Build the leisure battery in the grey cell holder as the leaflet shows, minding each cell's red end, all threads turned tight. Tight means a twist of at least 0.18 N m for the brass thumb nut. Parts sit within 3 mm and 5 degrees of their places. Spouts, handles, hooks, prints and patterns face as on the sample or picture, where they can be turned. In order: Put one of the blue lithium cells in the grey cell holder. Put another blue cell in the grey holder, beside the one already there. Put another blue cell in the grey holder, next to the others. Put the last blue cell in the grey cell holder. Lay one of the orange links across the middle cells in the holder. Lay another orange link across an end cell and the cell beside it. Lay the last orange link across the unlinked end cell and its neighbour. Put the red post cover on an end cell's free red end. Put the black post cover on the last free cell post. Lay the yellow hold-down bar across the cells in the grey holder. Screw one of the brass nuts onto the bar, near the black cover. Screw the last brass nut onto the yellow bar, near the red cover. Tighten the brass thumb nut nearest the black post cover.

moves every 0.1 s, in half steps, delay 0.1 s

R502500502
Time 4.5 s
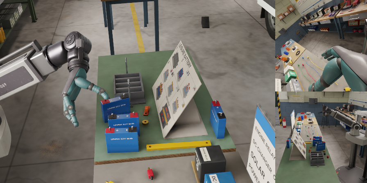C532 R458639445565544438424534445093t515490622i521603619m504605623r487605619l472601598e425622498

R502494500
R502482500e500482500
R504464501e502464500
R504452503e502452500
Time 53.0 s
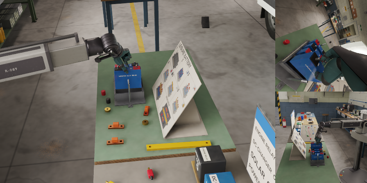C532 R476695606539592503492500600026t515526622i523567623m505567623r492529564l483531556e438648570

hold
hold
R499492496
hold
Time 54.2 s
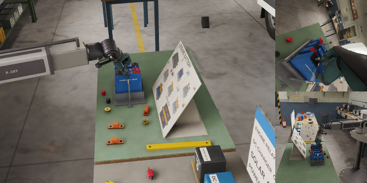C532 R476704606541591503490501599026t515526622i523567623m505567623r492529564l483531556e438657570

R498534500t500532486m500480491
R500524500
R500512500
hold
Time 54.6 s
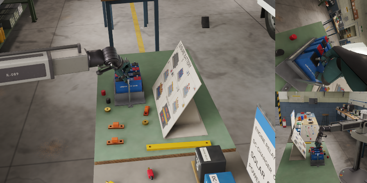C532 R476711606542591504490501600026t514526622i523567623m505567623r492529564l483531556e438662570

R500504500
hold
R502508500t500525491i500488497m500485494
R502506500t500509498i500496499m500495498r500500499
R500506498500500500500t501500500i500501500m500501500r500500499
R500506498t500499500r499500500
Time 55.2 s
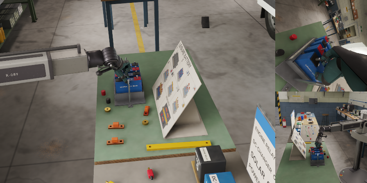C532 R476711606542591504490500600028t514525622i523568623m505568623r492529564l483531556e438662570

Ri500501500m500501500r499500500
R502502500i500501500m500501500r500500499
R502496498t500498500i500503500m500503500r500500499
R501480496t501496500i500505500m500506500r500500503l500499504
R497460491t501499500i500501500m501503500r500500505l500500506
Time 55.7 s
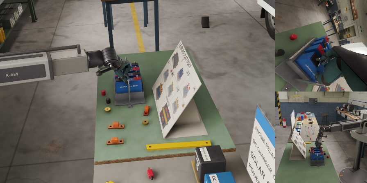C532 R476711606542591504490500600033t514523622i523571623m505570623r492528564l483531556e437661569

R492444474499500504500t501502500m501500500r499502509l499501506
R488438449501500506500i501498500m501498500l500500506
R479458418503500509500r499502506l500501507
R473484392505502509500t500501500r500501504l500501507
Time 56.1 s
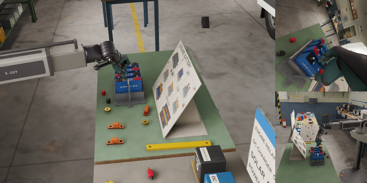C532 R474699598539592504490499600032t515524622i523571623m506571623r491530573l482531564e436652561

R473508378505502509500r500501503l500501502
R478524375503502509500l500501502
R481534375r500500501l500501502
R483542376499502504500
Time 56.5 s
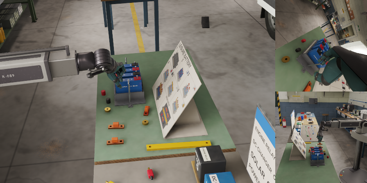C532 R468701574535594507492496600032t515524622i524571623m506571623r491531577l482532568e431655539

R487544378
R491546379502500502500l500500501
R493546381
R494544386502502502500
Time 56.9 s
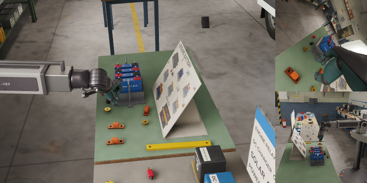C532 R465709552534594508492494600032t515524622i524571623m506571623r491531578l482533570e429660523

R496540398
R498536411
R498534427500500502500
R497532441502500502500
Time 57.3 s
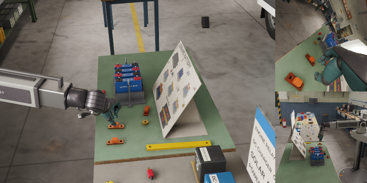C532 R464718528533594509493493599032t515524622i524571623m506571623r491531578l482532570e429669501

R498528459
R502524476
R502516490
hold
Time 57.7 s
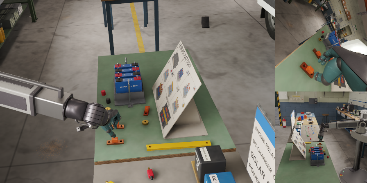C532 R463723520532594510493492599032t515524622i524571623m506571623r491531578l482532570e429673496

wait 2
R502500500
hold
R504502503
hold
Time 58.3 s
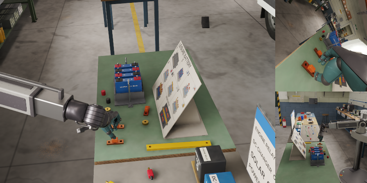C532 R463724520532594510493492599032t515524622i524571623m506571623r491531578l482532570e429673496

hold
hold
R500514502
R498528502
R500534502
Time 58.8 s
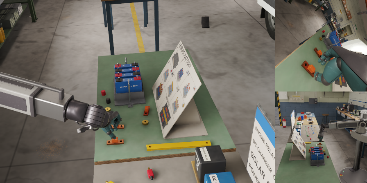C532 R463726520532594510493492599032t515524622i524571623m506571623r491531578l482532570e429676496

R500532502t500502500i500499500m500498500
R502528502t500505500i500496500m500494500
R502522500500502500500t500505500i500496500
R502512500t500505500i500496500m500494500
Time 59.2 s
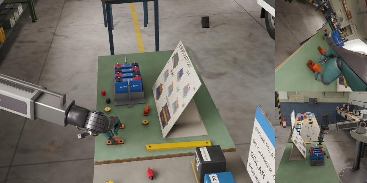C532 R463731521532594510493492599028t515526622i524570623m506569623r491531578l482532570e429680496

R500504502t500504500i500496500m500494500
Rt500504500i500496500m500494500
Rt500504500i500495500m500494500
R502500500t500505500i500495500m500499500
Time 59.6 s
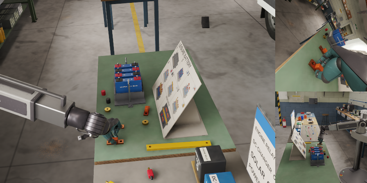C532 R463733521532594510494492599015t515532622i524564623m506561623r491531578l482532570e429681496

Rt500499500i500496499
Ri500499500
Rt501510496i499496499m499492497r500500498l501500500
Rt502521492i498492498m499488495r500499496l501499497
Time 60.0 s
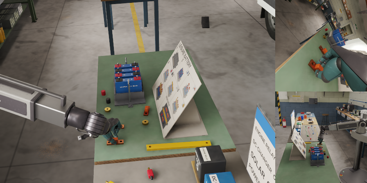C532 R463733521532594510494492599015t515531623i524561622m506561624r491531578l482532570e429681496

Rt503527488i498488496m499485493l501499496
Rr500499496l502499496
Rr500499496l502500496
Rr500499496l501500496
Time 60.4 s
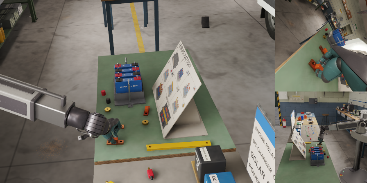C532 R463733521532594510494492599010t515534622i524560622m506559623r492530575l483531566e429681496

R502496500t502525489r500499496l501499496
R502492502r500499496l500499496
R502478511500504502500r500499496l500499496
R504464525502508502500r500499496
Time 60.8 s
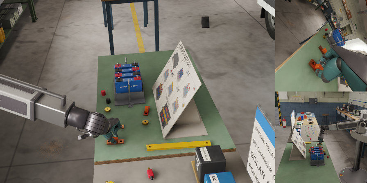C532 R463732521532594510494492599010t515534622i524560622m506559623r492529570l484530560e429679497

R507452548502518502500r500499496l500501498
R509446572502526502500
R511444597501536504500r500500497
R513442611501544504500
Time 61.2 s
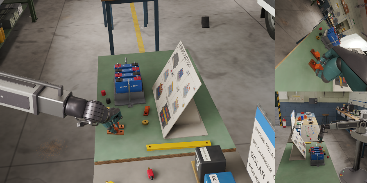C532 R464722532531595506509491599010t515534622i524560622m506559623r492528566l483531557e425670510

R511444619502548502500
R511444623500550502500
R508446625500550502500r500501498
R506446625500552500500
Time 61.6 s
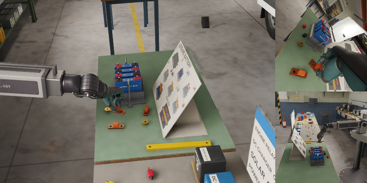C532 R466710556528596495543493590010t515534622i524560622m506559623r492528565l483531557e418660536

R504448626500554500500
R502450628500554498500
R499456630498556498500
R496464629498556498500
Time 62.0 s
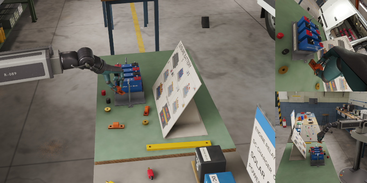C532 R467701578524596485570493571010t515534622i524560622m506559623r492529565l483531557e414653558

R496470627498556498500
R495480623498554498500
R494488611499550496500
R494494598499544496500
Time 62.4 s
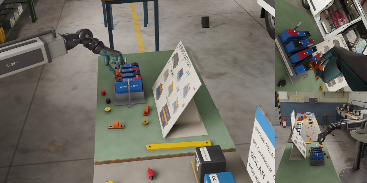C532 R465694608517595474594493535010t515534622i524560622m506559623r492529565l483531557e411648598

R495502580498536498500
R496510564498528498500
R497518544498518498500
R500522526500512500500
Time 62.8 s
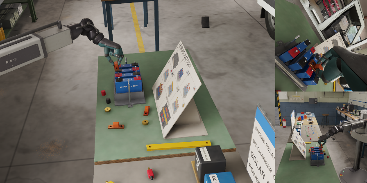C532 R464695624512594469599491511010t515534622i524560622m506559623r492529565l483531557e412650617

R500514512
R502504502
hold
R503500496500500500500
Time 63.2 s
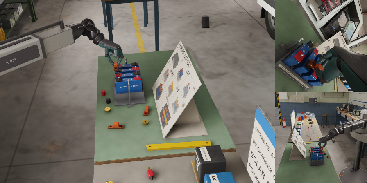C532 R463697626511594468599491508010t515534622i524560622m506559623r492529565l483531557e412652620

hold
R504502499500496500500
R505504497498492502500
R505506495498492502500
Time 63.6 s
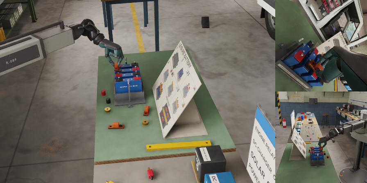C532 R464698626511594468599492510010t515534622i524560622m506559623r492529565l483531557e412652619

R507506495498492502500
R509506495
R509508493
R507508493
